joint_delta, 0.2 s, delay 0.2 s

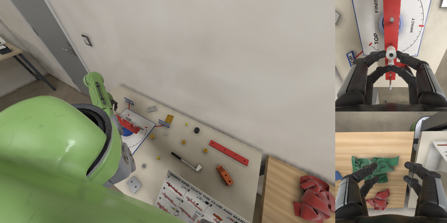R joints 85 -37 91 58 121 146 -54, 111 -549 243, 0 0 -100, 0 100 0, 60, tips 18 -38 146, 18 38 146, -18 38 146, -18 -38 146. L joints 59 16 50 38 47 -131 -13, 347 642 203, -1 0 -100, -100 2 1, 15, tips 18 15 146, 18 -16 146, -18 -6 142, -18 6 142. Torso joints 831. Base. Camera 96 39 870, 52 31 -79, 51 -86 0

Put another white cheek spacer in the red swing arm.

R500500500500500500500501t500500500i500500500m500500500r500500500 L499498489504490515491485t500485494i500522491m500509495r500490495
